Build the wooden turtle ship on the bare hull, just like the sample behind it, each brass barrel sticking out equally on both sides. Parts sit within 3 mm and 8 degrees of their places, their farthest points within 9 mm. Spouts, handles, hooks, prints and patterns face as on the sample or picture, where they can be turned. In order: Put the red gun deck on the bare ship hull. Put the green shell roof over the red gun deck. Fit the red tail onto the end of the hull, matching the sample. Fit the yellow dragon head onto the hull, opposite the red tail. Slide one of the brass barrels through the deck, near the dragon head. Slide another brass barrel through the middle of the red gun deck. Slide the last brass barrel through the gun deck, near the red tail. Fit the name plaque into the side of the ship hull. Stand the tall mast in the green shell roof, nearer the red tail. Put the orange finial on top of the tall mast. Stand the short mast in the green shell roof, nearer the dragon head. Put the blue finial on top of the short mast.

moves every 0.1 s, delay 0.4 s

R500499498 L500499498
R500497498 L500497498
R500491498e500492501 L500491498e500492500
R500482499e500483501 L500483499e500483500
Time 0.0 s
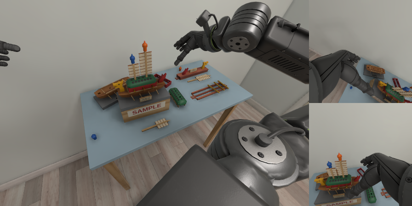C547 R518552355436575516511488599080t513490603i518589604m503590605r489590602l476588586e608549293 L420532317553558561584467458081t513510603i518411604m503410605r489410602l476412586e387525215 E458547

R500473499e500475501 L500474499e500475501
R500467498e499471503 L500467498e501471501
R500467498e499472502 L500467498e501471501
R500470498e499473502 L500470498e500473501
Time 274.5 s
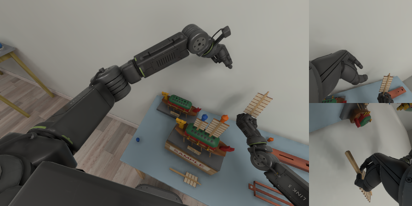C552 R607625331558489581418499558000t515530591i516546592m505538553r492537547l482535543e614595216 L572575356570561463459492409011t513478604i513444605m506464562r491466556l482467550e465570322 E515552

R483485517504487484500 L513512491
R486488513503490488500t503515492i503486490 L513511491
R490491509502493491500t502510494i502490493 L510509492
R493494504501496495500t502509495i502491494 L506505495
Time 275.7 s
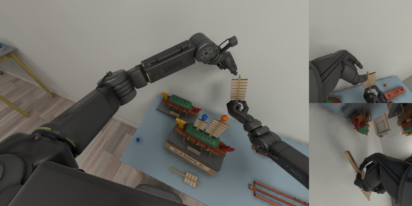C552 R594614344521465591410530532000t515530591i518546591m505538553r492537547l482535543e617589229 L578581353570561463459492409011t513478604i513444605m506464562r491466556l482467550e469573320 E515552

hold
hold
hold
L499502499499501498500
L501506500498502497500
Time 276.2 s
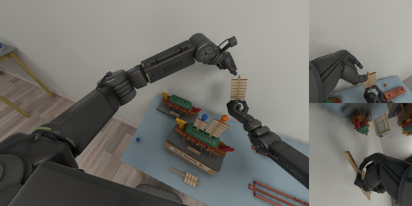C552 R594614344521465591410530532000t515530590i518546591m505538553r492537547l482535543e617589229 L578581353570561463459492409011t513478604i513444605m506464562r491466556l482467550e469573320 E515552

L504512500497503495500
L507516499496504494500
L510517496497504495500
L513514493
L513512491
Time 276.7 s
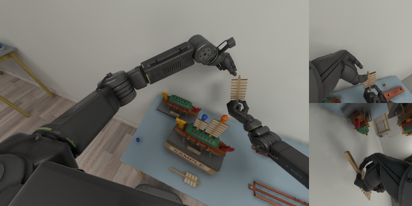C552 R594614344521465591410530532000t515530590i518546591m505538553r492537547l482535543e617589229 L578582353571559461458491410011t513478604i513444605m506464562r491466556l482467550e469574320 E515552

L511509491
L507505493
hold
hold
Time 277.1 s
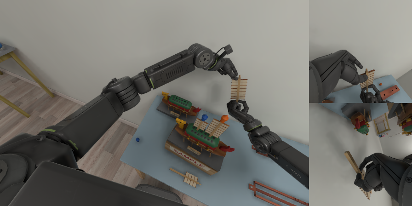C552 R594614344521465591410530532000t515530590i518546591m505538553r492537547l482535543e617589229 L582587352572554457454491412011t513478604i513444605m506464562r491466556l482467550e472577318 E515552

hold
L499500498t500497500i500503500e500496502
Lt500495500i501506500e500494503
L499499498t500495500
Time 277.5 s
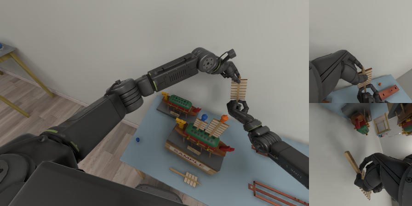C552 R594614344521465591410530532000t515530590i518546591m505538553r492537547l482535543e617589229 L585589351572554457454491412011t513478604i513444605m506464562r491466556l482467550e475578317 E515552

Lt500496500i501506500
Lt500496500i500506500
Lt500496500i500506500
Lt500496500i501506499
Rt502507497 Lt500496499i501505498l500500499
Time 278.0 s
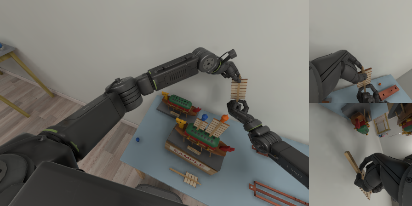C552 R594614344521465591410530532000t515530590i518546591m505538553r492537547l482535543e617589229 L585589350572554457454491412005t513474604i513449606m506464562r491466556l482467550e474577317 E515552

Rt501504499i499496498 Lt501489496i502511495m500500498r500500498l500500498
Rt499500500i500499500 Lt502483493i503516492m500500497l501500498
Rt500499500i501501500 Lt502482492i503517492r500500497l501500498
Rt500498500i500502500 Lm500500497l501500498
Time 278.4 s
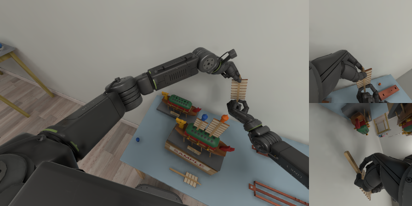C552 R594614344521465591410530532000t515530590i518546591m505538553r492537547l482535543e617589229 L585589350572554457454491412000t513471605i513453606m506464562r491466556l482467550e474576317 E515552

Rt500498499i500502499 Li503517493m500500497r500500498
Rt500497500i500503500 Lt502483494r500500498l500500498
Rt500495500i500507500m500499503r500498502l500500501 Lt502484494i503518492m500500497r500500498l500500498
Rt500496500i498506500m500500505r500499503l500498505
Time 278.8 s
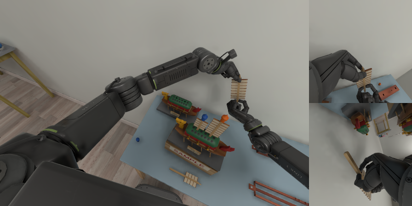C552 R594614344521465591410530532001t515529591i518547592m505538553r492537547l482535543e617589229 L585589350572554457454491412000t513470604i514454605m506464560r491466554l482467548e474576317 E515552

Rm500500505r500498505l500499503 Lt503484494m500500497r500500498l500499498
Ri498502500m500500505r500500504
Rm500499504r500500502l501499502
Ri499501500m500499504r500500502l501499503 Lm500499499r500499498l500499499
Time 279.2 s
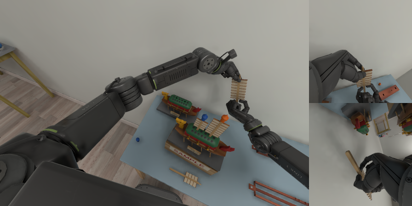C552 R594614344521465591410530532006t515525591i518551591m505538553r492536547l482535543e617589229 L585589350572554457454491412000t512469604i514454606m506464557r492466551l482467546e474576317 E515552

R498500496i499500500
R496502491r500500502
R495505483l500500501 L495499501
R493508475r500500501 L489500503501500502500
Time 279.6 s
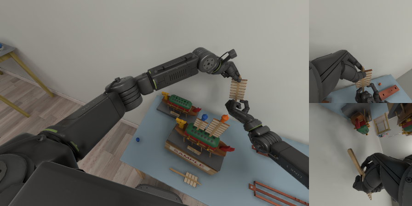C552 R594614344521465591410530532010t515523590i515555591m505537560r492535552l482533547e617589229 L585589350572554457454491412000t512469604i514454605m506463554r492466549l482466544e474576317 E515552

R492509471r500499501 L479502508504501504500
R492508474 L467504513506502506500
R494506481 L457505518508502508500
L450506522509503510500
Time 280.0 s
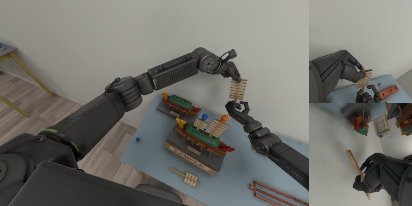C552 R593615342521465591410530533010t515523590i514556591m505536562r492535554l482533549e618589228 L585589350572554457454491412000t512469604i514454605m506462553r492465548l482465543e474576317 E515552

L447506524509503511500
L447507524510503511500e466492508
L447506523510503511500t504483493m500500499r500499499
L447507523510503511500
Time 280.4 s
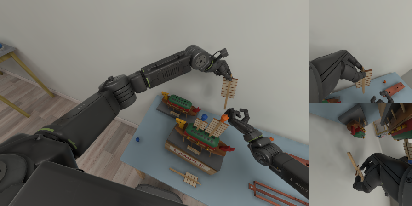C552 R591618334521465591410530533010t515523590i514556591m505536562r492534555l482533550e618588222 L576591355568560459453493412000t512469604i514454605m506462553r492465548l482465543e467576320 E515552

L451510521509503510500
L460514516507502508500
L472518511505502506500
L485519505
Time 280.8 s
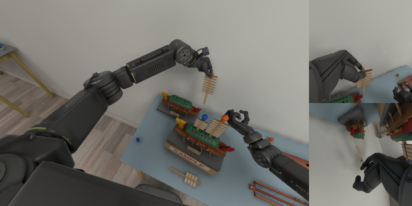C552 R591619333521465591410530532010t515523590i514556591m505536562r492534555l482533550e618588221 L559594363559573465451497413000t512469604i514454605m506462553r492465548l482465543e456575322 E515552

L493516502
hold
hold
hold
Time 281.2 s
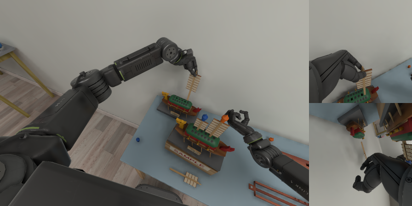C552 R591619333521465591410530532010t515523590i514556591m505536562r492534555l482533550e619588222 L545598369550581470449500414000t513469604i514454605m506462552r492465547l482465543e448575323 E515552

hold
L499500499500499499500
L499500499501498499500
L499501498501496499500
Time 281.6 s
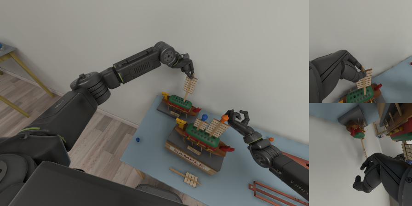C552 R591619333521465591410530532010t515523590i514556591m506536562r492534555l482533550e618588222 L544602370549582470449500414000t513469604i514454605m506462552r492465547l482465543e447576322 E515552

L499502498502495499500
L499503498502494498500
L499503498503495498500
L498502498502495498500
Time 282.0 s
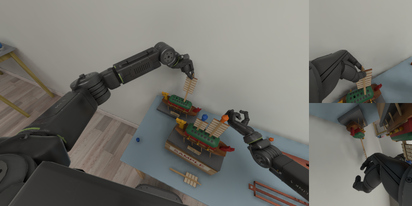C552 R591619333521465591410530532010t515523590i514556591m505536562r492534555l482533550e618588222 L544603370550582471449500414000t513469604i514454605m506462552r492465547l482465543e447577322 E515552

L498502498502496499500
hold
hold
hold
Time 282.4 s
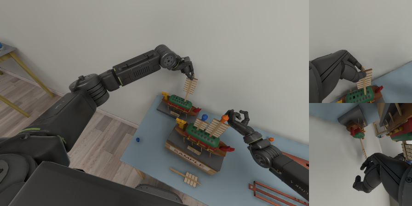C552 R591619333521465591410530532010t515523590i514556591m505536562r492534555l482533550e618588222 L544604370553582476455503411000t513469604i514454605m506462552r492465547l482465543e445578322 E515552

hold
L499500500500500499500
L499502500
L499504500
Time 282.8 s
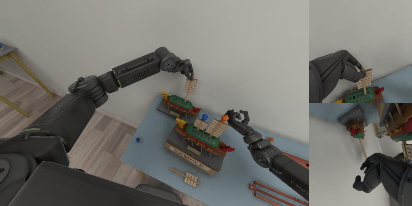C552 R591619333521465591410530532010t515523590i514556591m506536562r492534555l482533550e618588222 L544604370554582479458505410000t513469604i514454605m506462552r492465547l482465543e444579321 E515552

L499505499
L499506499
L499506499e501500500
L499505499
hold
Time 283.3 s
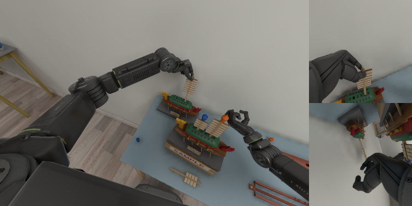C552 R591619333521465591410530532010t515523590i514556591m505536562r492534555l482533550e618588222 L544605370555581479458505409000t513469604i514454605m506462552r492465547l482465543e445579321 E515552

hold
L498499499
hold
hold
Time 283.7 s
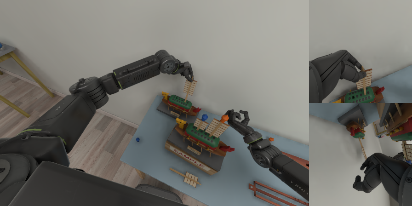C552 R591619333521465591410530532010t515523590i514556591m506536562r492534555l482533550e618588222 L544607370554581479458505410000t513469604i514454605m506462552r492465547l482465543e445580321 E515552

L499504499
L499509499
L499515499
L498517499
L498518499
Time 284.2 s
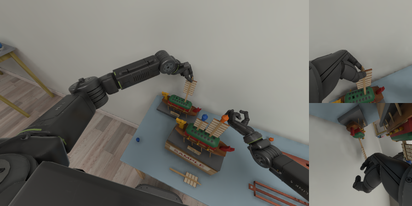C552 R591619333521465591410530532010t515523590i514556591m506536562r492534555l482533550e618588222 L544608370555581479458505409000t513469604i514454605m506462552r492465547l482465543e444580321 E515552

L498517498
L498515498
L498512499
L498509499
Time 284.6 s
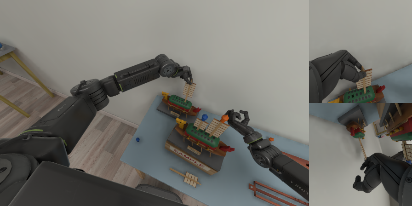C552 R591619333521465591410530532010t515523590i514556591m506536562r492534555l482533550e618588222 L544612370555581479458505410000t513469604i514454605m506462552r492465547l482465543e445582320 E515552

L499507499
L499507499
L499507499
L499508499
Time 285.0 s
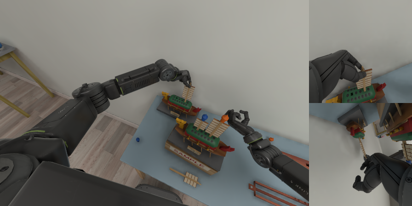C552 R591619333521465591410530532010t515523590i514556591m505536562r492534555l482533550e618588222 L544617370555581479458505410000t513469604i514454605m506462552r492465547l482465543e445584319 E515552

L499509499t502484494r500499500
hold
hold
hold
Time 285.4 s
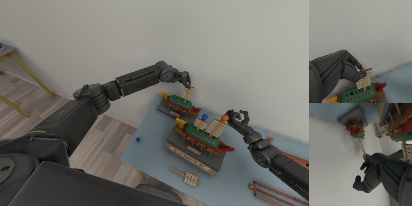C552 R591619333521465591410530533010t515523590i514556591m505536562r492534555l482533550e619588222 L544619370555581479458505410000t514469604i514454605m506462552r492465547l482465543e446585319 E515552

hold
Lt501480492i504521490m500500501
Lt503469484i507531481
L499502499500501500500t504466481i508533478
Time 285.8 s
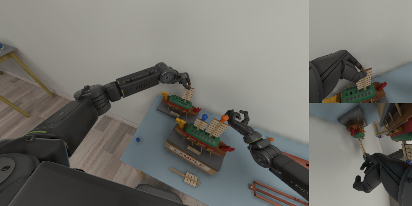C552 R591619333521465591410530532010t515523590i514556591m505536562r492534555l482533550e618588222 L544621370555581479458505409000t515470604i514455605m506462552r492464547l482465543e446586318 E515552

L499503499500502500500t504466480i508534477
Lm500500499
L499503499500502500500
L499503499500502500500
L499503499
L499503499499502500500
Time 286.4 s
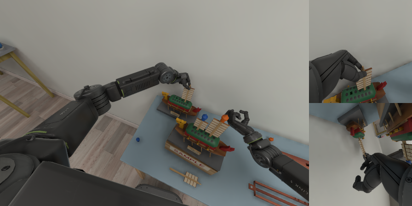C552 R591619333521465591410530532010t515523590i514556591m506536562r492534555l482533550e619588222 L544621370555581479457505410000t515469604i514455605m506462553r492464547l482465543e446586318 E515552

L499503499499502500500
L499503499
L499503499500502500500
Lt503467481i508535476
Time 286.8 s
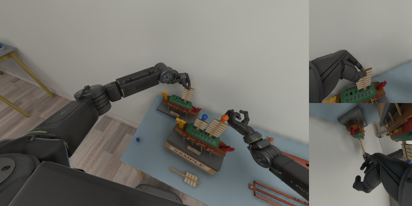C552 R591619333521465591410530532010t515523590i514556591m505536562r492534555l482533550e619588222 L544622370554581478455506411000t515468604i514455605m506462552r492464547l482465543e446586318 E515552

hold
hold
hold
Rt500500501i500501502
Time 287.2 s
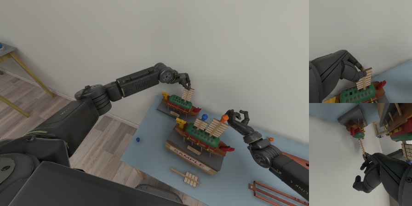C552 R591619333521465591410530532010t515523590i514556591m506536562r492534555l482533550e619588222 L544622370554581476453505412000t515468604i514455605m506462552r492464547l482465543e447586319 E515552

Rt500494507i500508509m499501510
Rt500483514i500520514m498512529
Rt501474512i504528510m499537540
Rt498473505i505521504m501549531
Ri505510500m502540513
Ri503505499m501522501
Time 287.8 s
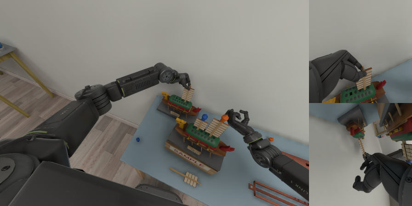C552 R591619333521465591410530532013t515522593i514558595m505536565r492534555l482533550e619588222 L544622371554581476453505412000t515468604i514455605m506462552r492464547l482465543e447586319 E515552

Rm500508499
hold
R500500499500501501500t500509501i500494501m500494500 Lt500482493i503520491
R502501499499502503500t500511501i500488501m500488500 L499502499t500501500i500501500
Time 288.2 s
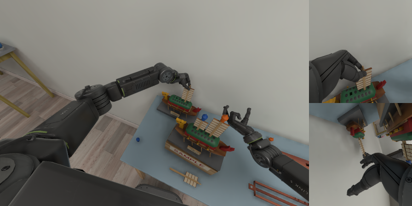C552 R591619333521465591410530532074t514494604i518586605m505576606r492534555l482533550e619588222 L544622371554581476453505412000t515468604i514455605m506462552r492464547l482465543e447586319 E515552

R506504498498504506500t500514501i500489500m500489500 L499501499i499499500
R510506497497507509500t499512500m500489500 L499500499t500501500i499499500
R514508496496510513500t499512500i500494499m500488500 L499499499t500501499i500498499
R517510495495512516500t500512500i500489500m500488500 Lt500502499i500498499
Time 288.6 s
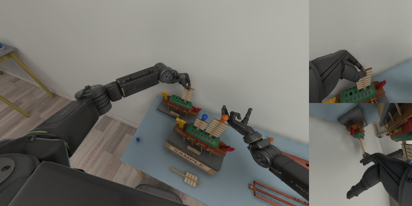C552 R592619333521465591410530533080t513492604i520586605m505588605r492534555l482533550e618588222 L544622371554581476453505412000t515469604i514454606m506462552r492464547l482465543e447586319 E515552

R520510495494513518500t500505500i500488500m500490500 L497495499t499508500i499491499m500501504r500502502l500500501
R521511495494514518500t500503500i500495500 L496492500t498508501m500501503r500501503l501502503
R522511495494514518500t500500499m500499500 L493484502t498504501i499494500m500501506r500502505l500502504
R522512495494514518500t501509499i500496500m500496499r500500499 L489476503r500501504l500501502
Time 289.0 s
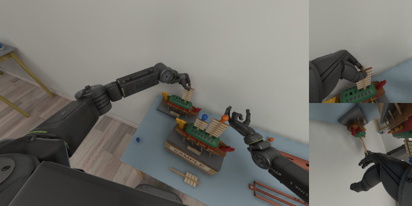C552 R595621332530470590410523538052t512508605i520574605m505573606r492534555l482533550e618590220 L544622370554581476453505412001t515471604i514452606m506462552r492464547l482465543e447586318 E515552

R522512495493514519500t500501500i500498500m500499500r500500501 L479474504l500500501e482487505
R522511495493515519500t500506499i500496499m500496499r499500500 L465480503m500500502r500500502l500500501
R521511495493515519500t500498500i500501500m500501500r500500501 L453491500
R521510495494515519500i500501500 L444502498m499500502r500500502l500500501
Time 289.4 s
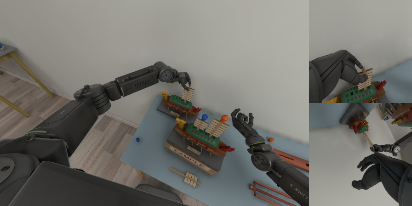C552 R603625331549484586414508550037t513514605i520564606m505563606r492534555l482533550e616592217 L543620371554581476453505412012t513478604i513444605m506464556r492465550l482467546e446585319 E515552

R522511496494514519500 L442508497r500500502l501500502
R523511496494514519500 L446510497m500500502
R524511496494514519500 L456510497i500501500
R524511496494515518500 L467507497m500499501l500500501
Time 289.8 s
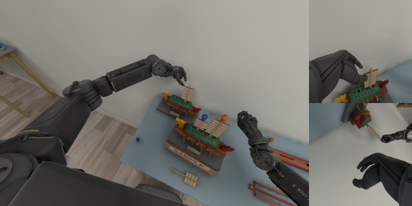C552 R611629329563503577423494563029t513519604i520561605m505560605r491534555l482533550e615594215 L534613372554581476453505412011t513478604i513443605m506464560r492466554l482467548e437582319 E515552

R524511496494515518500 L479504498
R524511496493515519500 L489502498
R524511496493514519500
R525511496493514519500
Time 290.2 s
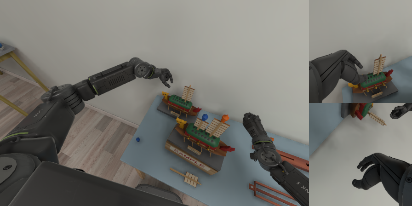C552 R619634328572523566436484575033t513517604i520562605m505562605r492534556l482533550e615594215 L517616371554581476453505412011t513478604i513443605m505464562r492466555l482467549e423583315 E515552

R525511496494514519500
R525511496494514519500
R524511495494514519500
R525510496494514519500
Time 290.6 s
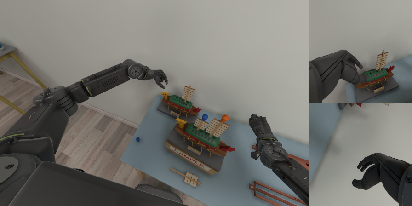C552 R627638327575540553452478585033t513517604i520562605m505562605r492534556l482533550e616593216 L512617371554581476453505412011t513478604i513444605m505463562r492466555l482467550e419583313 E515552

R525510496493514519500
R526511496493515519500
R526511496493515519500
R526511496494515519500
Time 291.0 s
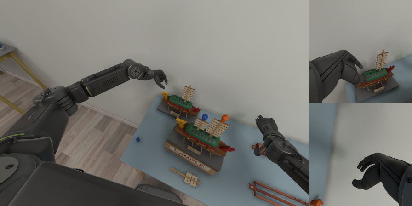C552 R635642325571560538471476593033t513517604i520562605m505562605r492534556l482533550e617590219 L512617371554581476453505412011t513478604i513444605m505463562r492466555l482467550e419583313 E515552

R526511496494514519500
R525511496494514519500
R526512496494514519500
R526512496494514519500
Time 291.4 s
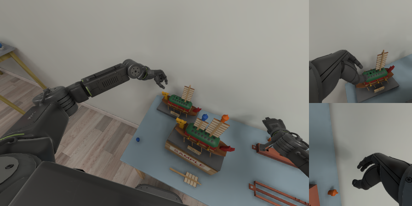C552 R644648324559578519494480598033t513517604i520562605m505562605r492534556l482533550e619587223 L512617371554581476453505412011t513478604i513444605m505463562r492466555l482467550e419583313 E515552

R525514496494513518500
R522517496495512516500
R517520497496509512500
R511520497
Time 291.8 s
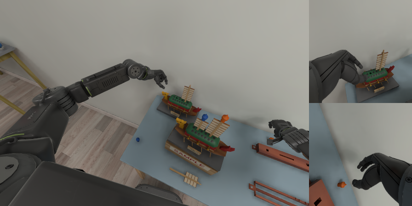C552 R653652322543590505513488598033t513517604i520562605m505562605r492534556l482533550e620585229 L512617371554581476453505412011t513478604i513444605m505463562r492466555l482467550e419583313 E515552

R505516498
R501509498
hold
hold
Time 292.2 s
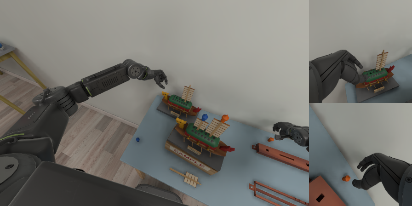C552 R660658320525597494528498596033t513517604i520562605m505562605r492534556l482533550e618586237 L512617371554581476453505412011t513478604i513444605m505463562r492466555l482467550e419583313 E515552

hold
R499504499500501500500
R500509499500502500500
R501514499
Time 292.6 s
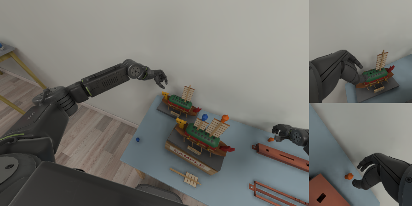C552 R662663320523597493530500595033t513517604i520562605m505562605r492534556l482533550e617587240 L512617371554581476453505412011t513478604i513444605m505463562r492466555l482467550e419583313 E515552

R502517499500502499500
R501518499500502499500
R501516498
R501513498
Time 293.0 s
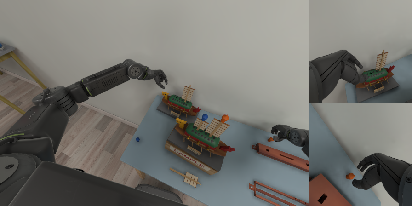C552 R662665320523597493531500595033t513517604i520562605m505562605r492534556l482533550e616588241 L512617371554581476453505412011t513478604i513444605m505463562r492466555l482467550e419583313 E515552

R501510499
R500506499
hold
hold
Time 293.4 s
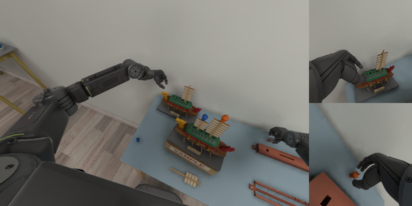C552 R663670320523597492533500594033t513517604i520562605m505562605r492534556l482533550e613591244 L512617371554581476453505412011t513478604i513444605m505463562r492466555l482467550e419583313 E515552

hold
R498499499t500502500i500497500m500498500
R498499500t500504500i500495500m500495500
Ri500495500
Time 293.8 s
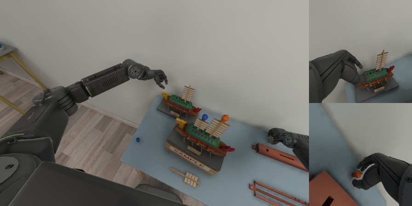C552 R663673320523597492533500594033t513517604i520562605m505562605r492534556l482533550e611593247 L512617371554581476453505412011t513478604i513444605m505463562r492466555l482467550e419583313 E515552

Rt500504500i500495500m500495500
Ri500495500m500495500
Rt500503500i500495500m500495500
Rt499503500i500495500m500495500
Rt499503500i500495500m500495500
R499497499t500499500i500494500m500497500
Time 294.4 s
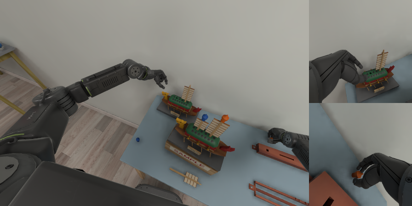C552 R663673320523597492533500594023t513521604i520557605m505557605r492534556l482533550e611593247 L512617371554581476453505412011t513478604i513444605m505463562r492466555l482467550e419583313 E515552

R499493499t500502499i500499499m500499499
R499488499t501509498i499498498m500498498r500500498l500500499
R498484498t502515496i499497498m500496498l501500498
R498483498t501514496i499495498m500495498r500500497
